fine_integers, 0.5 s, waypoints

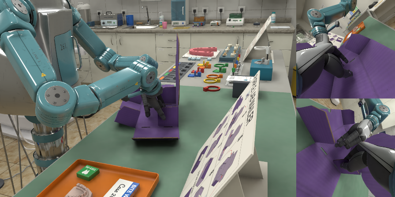R 477 -110 887, 35 -1 -94, 3 100 0, 0, tips 15 39 124, 17 51 125, 7 44 63. L 418 -61 877, 2 -34 -94, -7 94 -34, 19, tips 10 -19 126, 15 -64 125, 6 -44 74. Base. Camera 468 -1057 1300, -4 94 -34, 100 3 -5
47667,-11029,88699,401,27803,-11,0,1492,3921,12408,1670,5062,12538,659,4429,6295,41794,-6108,87739,-1148,30828,-5364,1935,983,-1949,12556,1545,-6399,12517,617,-4369,7419,0,0,0

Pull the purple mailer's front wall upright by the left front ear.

47679,-11073,88274,366,27900,-79,0,1920,6707,11130,2294,2251,11065,661,4435,6290,39108,54,95041,-301,29956,-3447,1049,1503,-2879,12455,1528,-6454,12525,611,-4359,7418,9,16,3
